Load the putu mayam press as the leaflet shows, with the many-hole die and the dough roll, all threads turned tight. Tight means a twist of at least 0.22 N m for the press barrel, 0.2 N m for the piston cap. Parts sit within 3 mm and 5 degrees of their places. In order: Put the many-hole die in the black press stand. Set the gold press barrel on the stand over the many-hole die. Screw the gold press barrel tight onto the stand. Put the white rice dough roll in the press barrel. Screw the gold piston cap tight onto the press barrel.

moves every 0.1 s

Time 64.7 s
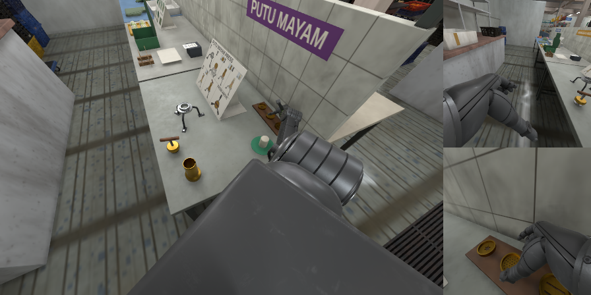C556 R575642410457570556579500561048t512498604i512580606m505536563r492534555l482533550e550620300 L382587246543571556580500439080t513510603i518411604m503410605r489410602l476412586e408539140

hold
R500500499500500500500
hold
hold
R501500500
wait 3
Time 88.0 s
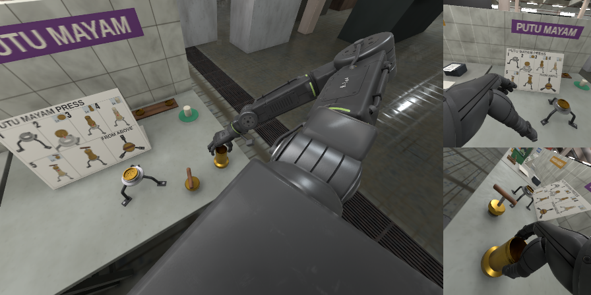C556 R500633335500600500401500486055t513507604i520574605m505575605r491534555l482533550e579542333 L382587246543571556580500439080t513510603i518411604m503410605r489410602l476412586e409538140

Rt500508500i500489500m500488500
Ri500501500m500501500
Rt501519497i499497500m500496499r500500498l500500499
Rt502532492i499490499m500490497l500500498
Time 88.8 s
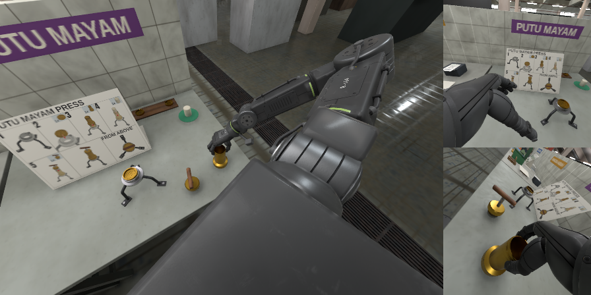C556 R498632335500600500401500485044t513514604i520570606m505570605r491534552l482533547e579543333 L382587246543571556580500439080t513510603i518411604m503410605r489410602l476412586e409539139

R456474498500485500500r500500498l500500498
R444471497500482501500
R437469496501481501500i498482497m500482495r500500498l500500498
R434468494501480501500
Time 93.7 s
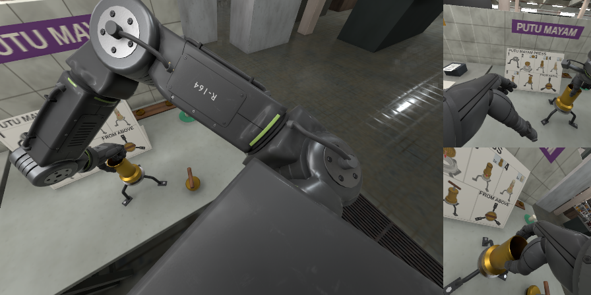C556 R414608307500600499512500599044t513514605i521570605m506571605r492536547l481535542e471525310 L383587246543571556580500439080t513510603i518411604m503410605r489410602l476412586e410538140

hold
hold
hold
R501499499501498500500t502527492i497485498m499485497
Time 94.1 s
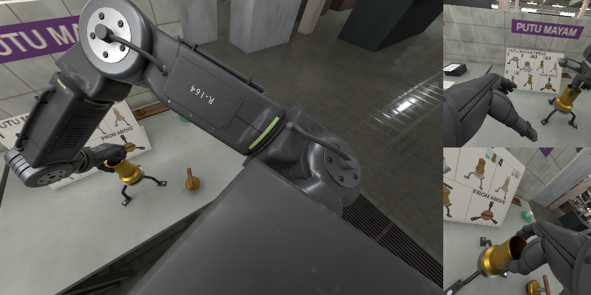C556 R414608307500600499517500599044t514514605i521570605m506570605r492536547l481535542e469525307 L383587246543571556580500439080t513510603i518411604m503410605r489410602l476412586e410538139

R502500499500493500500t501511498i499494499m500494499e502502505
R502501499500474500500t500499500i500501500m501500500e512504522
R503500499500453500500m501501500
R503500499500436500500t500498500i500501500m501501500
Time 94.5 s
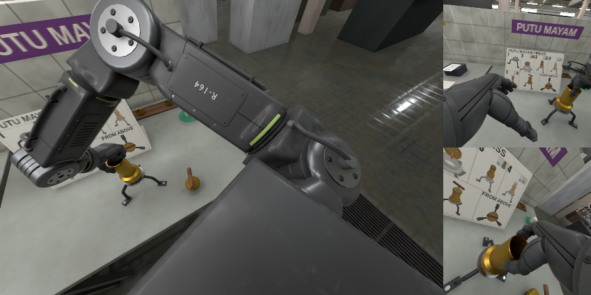C556 R414609307501600500497500600047t514512605i521572605m506572605r492536547l481535542e472525312 L383587246543571556580500439080t513510603i518411604m503410605r489410602l476412586e410538140

R503499498500427500500t500498500i500502500m500502500e541503551
R504499498499424500500t499495500i500505500m500505500r500500501l500500501e550520561
R504499499499423501500t499491499i500505500m500507500r500500503l500499503e554525560
R504498501499422502500t498493500i499502500m500506500r500499503l501498505e552517548
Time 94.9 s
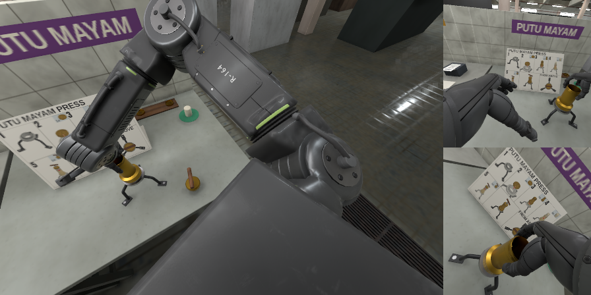C556 R414609306502600500427502569056t514508605i521576605m506577605r492536548l481535543e485527328 L383587246543571556580500439080t513510603i518411604m503410605r489410602l476412586e410538140

R504498502500424502500t499497500i499499500m500502500r500498505l500499503e542504531
R504498501500431501500i499497500m500498500r500499503l501499504
R502498501499440502500m500495500r500500503l500499503
R500497502499448502500m500495500r500500503e512504508
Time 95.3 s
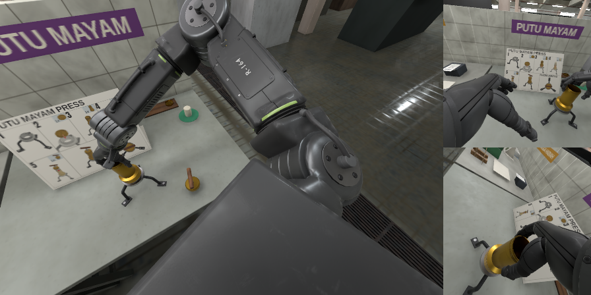C556 R415609306503600501400503500059t513504605i520574605m506578605r492534552l482533548e495527336 L383587246543571556580500439080t513510603i518411604m503410605r489410602l476412586e409538139

R498497503499451503500r500500502
R498497503499450502500r500500502
R500498503498448502500r500500501l501500501
R501498502498441501500e494560506
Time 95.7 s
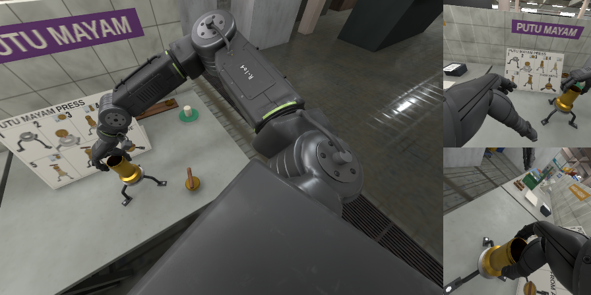C556 R414608307501600502414502450057t513505605i520574605m506574605r492534555l482533550e499538340 L383587246543571556580500439080t513510603i518411604m503410605r489410602l476412586e410538140

R501499501498433501500
R500498500498427501500
R500498498497425501500e450525468
R501498498497441501500
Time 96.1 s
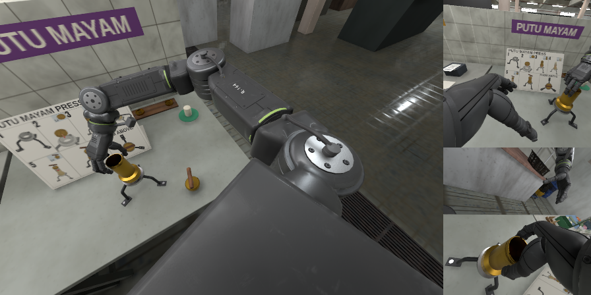C556 R414608308500600501468501405057t513505605i520574605m506574605r492534555l482533550e491551337 L383587246543571556580500439080t513510603i518411604m503410605r489410602l476412586e410538139

R501498498498463500500e467500476
hold
hold
hold
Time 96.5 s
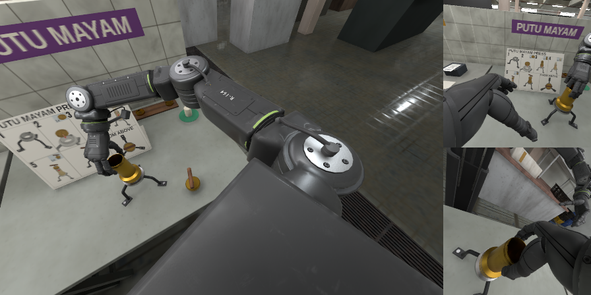C556 R414608307500600499500499400057t513505605i520574605m506574605r492534555l482533550e484552332 L383587246543571556580500439080t513510603i518411604m503410605r489410602l476412586e410538140

hold
Rt500501500i500498500m500498500
R501500500500502500500t500507500i500492500m500493500
R502500500500504501500m500491500
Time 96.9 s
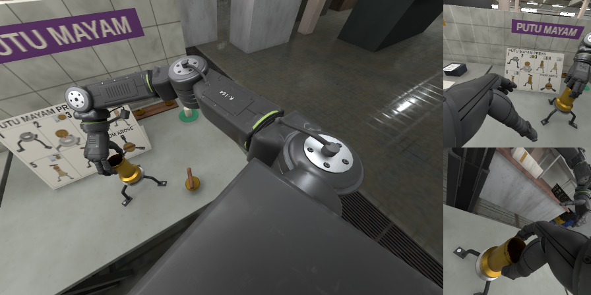C556 R414608307501600499500499400053t513506605i520571605m506572605r492534555l482533550e483552331 L383587246543571556580500439080t513510603i518411604m503410605r489410602l476412586e410538140

R502500500500509501500t500510500i500496500m499496500l500500499
R502500500501527500500t501522497i500492499m499492498r500500498l500500498
R502499500501547500500t503534491i499485497m499487496e534486524 Le499501501
R502499500500564500500t504535490i499484497m500486496r500500498l501500498
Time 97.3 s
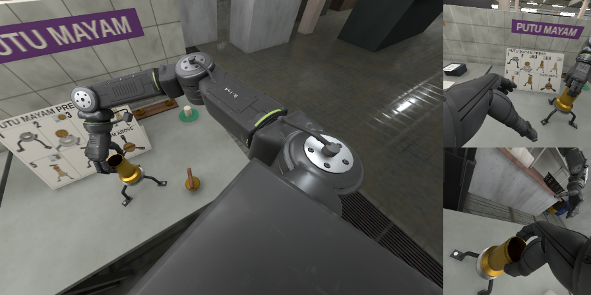C556 R414608307501600501478501402044t511511604i520568605m505567605r492534554l482533549e488551335 L383587246543571556580500439080t513510603i518411604m503410605r489410602l476412586e410538139

R502499499499571501500t505536489i498480496m500483495r500500498l501500498e538459520
R502499499499570501500r500500498
R502499498499565502500r500500498l500500498
R502499497498556502500r500500498l500500498
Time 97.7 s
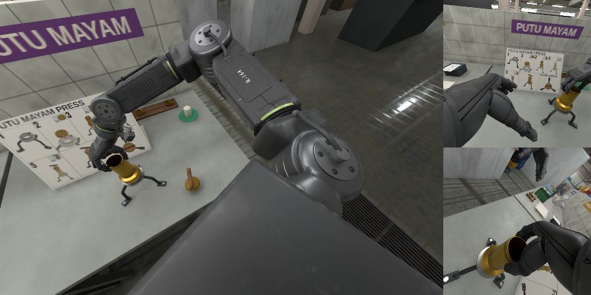C556 R413609307501600502418502443043t511511605i521567605m505566604r492534552l483533547e496536339 L383587246543571556579500439080t513510603i518411604m503410605r489410602l476412586e409538139

R502499499498544502500
R503499500498532501500t507535490i498484497m500486496r500500498l500500498e473437450
R504499500499525500500t509533491i498486497m500487497r500500498l500501498e485468472
R503499500500522500500t509531492i498486498m500488497e499496497
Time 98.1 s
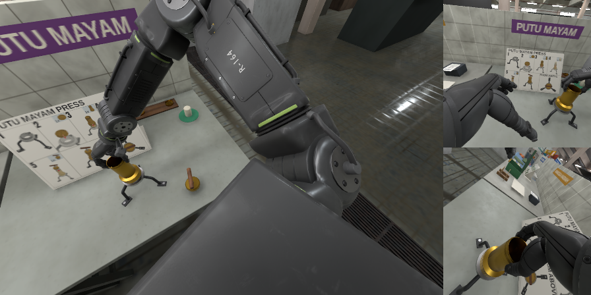C556 R414609307500600500402500480043t510511604i520566605m505566605r492534549l482533544e490515326 L383587246543571556580500439080t513510603i518411604m503410605r489410602l476412586e410538140

R503499499500521500500t508530493r500501498
R502499499500521501500t509529493l500501499e508521518
R502499499501523501500i498483497m500486497e507525518
R502500498501536500500e502532517
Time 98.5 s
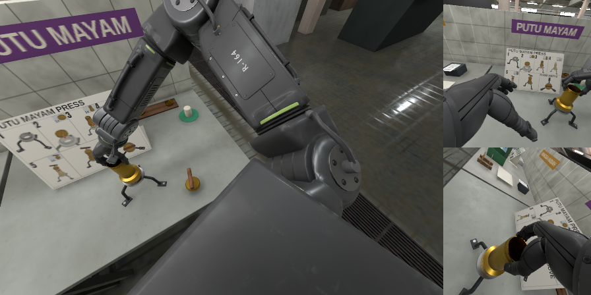C556 R414608307500600499400500503044t512512604i520568605m505567605r492535548l482534543e493519330 L383587246543571556580500439080t513510603i518411604m503410605r489410602l476412586e410538139

R501499498501552500500t507531492i498481497m500484496r499501499l500501500
R501499498500566500500t506533490i498480496m500483495
R501499498501573501500t506534490
R501499498501576501500r500501500e456512468
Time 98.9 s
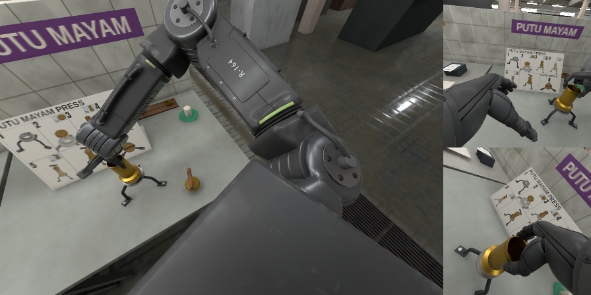C556 R414608307501600499419501559043t513511604i520568605m505567605r491536547l482535543e488527330 L383587246543571556580500439080t513510603i518411604m503410605r489410602l476412586e409538139

R501500498501577500500e451497451
R501500498501577500500e452495445
R501499498502575499500t505533490i498481496m500485496e455491438
R500499498502557500500e467495451
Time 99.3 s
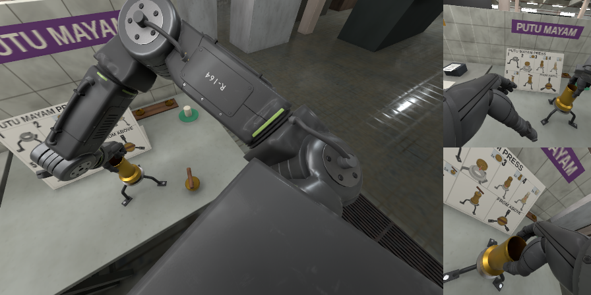C556 R414609308500600499487501599043t514511605i519568605m505567605r492536547l482535543e474525316 L383587246543571556580500439080t513510603i518411604m503410605r489410602l476412586e409538140

hold
R500499499501515500500t504532491
hold
R500499499500502500500
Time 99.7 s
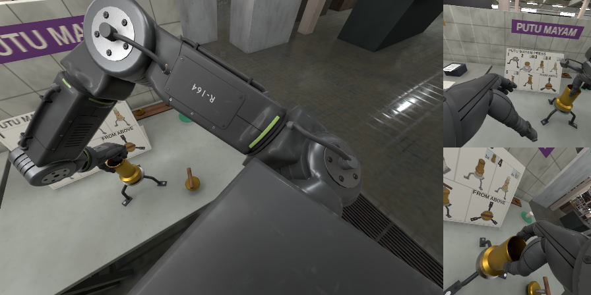C556 R414609308500600500516500599043t514511604i519568605m505567605r492536547l482535543e470525309 L383587246543571556580500439080t513510603i518411604m503410605r489410602l476412586e409538140

hold
hold
R500499500500498500500t503526494i499485497m500488497
R501499500500493500500t501510499i500494499m500495499e502502505
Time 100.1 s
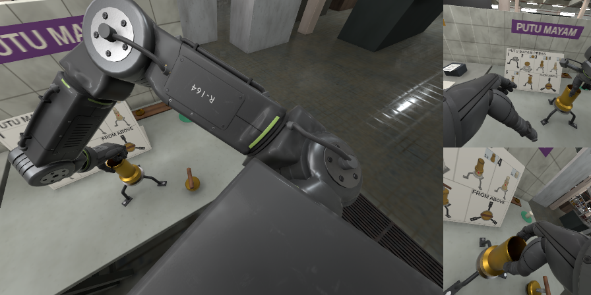C556 R414609307500600500516500599044t514511604i519568605m505567605r492536547l482535543e470525309 L383587246543571556580500439080t513510603i518411604m503410605r489410602l476412586e409538140

R501499500500474500500t500499500i500501500m500501500e512502520
R500499500500453500500t500499500i500501500
R500499500500435500500t500498500i500501500m500502500
R501499499500427500500t500498500i500502500m500502500e541505551
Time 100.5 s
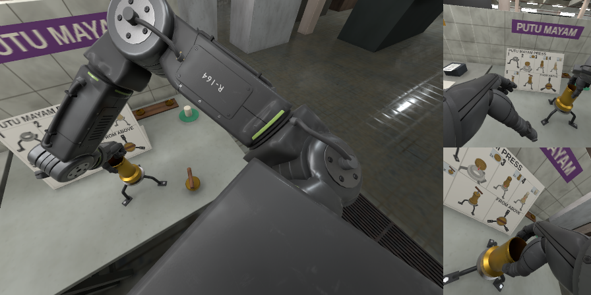C556 R414609308500600499470501595049t514508605i519570605m505569605r492536547l482535543e475524316 L383587246543571556579500439080t513510603i518411604m503410605r489410602l476412586e410538140

R503499498500424500500t499495499i500505500m500505500r500500501l500500501e550522561
R503499499500423501500t499494499i500506500m501506500r500498503l500498502
R503499501500423502500t499496500i500503500r500499503l501497503
R503499501500424502500t499499500i501500500m500501500r500498505l500499503
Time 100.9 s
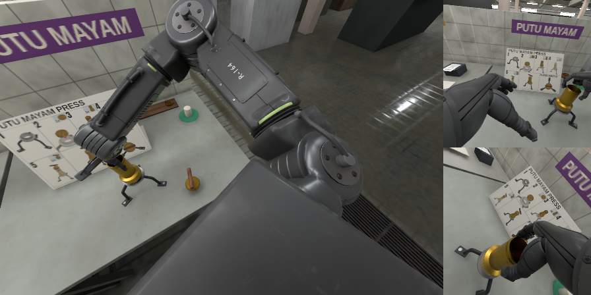C556 R414609307502600500410502543060t513503604i519575605m505575605r492535550l482533545e489529332 L383587246543571556580500439080t513510603i518411604m503410605r489410602l476412586e409538139

R502499500500431501500m500499500r500500503l500500502e528495516
R501498501499440502500t500502500r500500503l500500502
R500497501499448502500r500500502
R498497502499451503500
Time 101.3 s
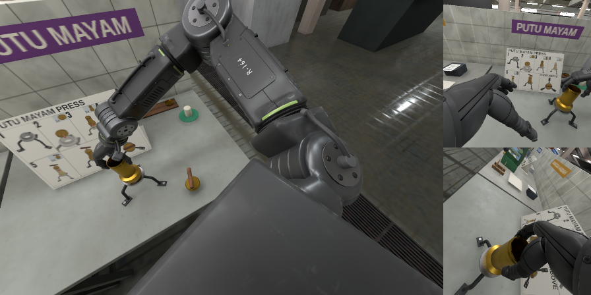C556 R414609307502600501402502480057t513505604i520574605m505574605r492534554l482533548e496528337 L383587246543571556580500439080t513510603i518411604m503410605r489410602l476412586e410538140

R498497502499450502500r500500502l500500501
R499498502499446502500l500500501e506560515
R501499501498439501500r500500501l500500501
R502499500498431501500l501500501
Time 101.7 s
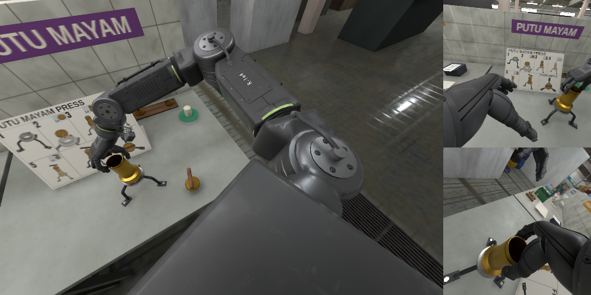C556 R413609308501600502429502430057t513505604i520574605m505574605r492534555l482533549e498542340 L383587246543571556580500439080t513510603i518411604m503410605r489410602l476412586e409538139

R502499499498426501500l501500501e462539479
R502499498497426501500e451522468
R502498497497443501500l500500501
R501498497498465500500
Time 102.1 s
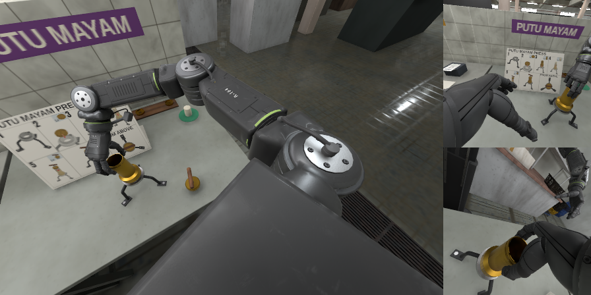C556 R414608307500600499492499400057t513505604i520574605m505574605r492534555l482533550e487552334 L383587246543571556580500439080t513510603i518411604m503410605r489410602l476412586e410537140

hold
hold
hold
hold
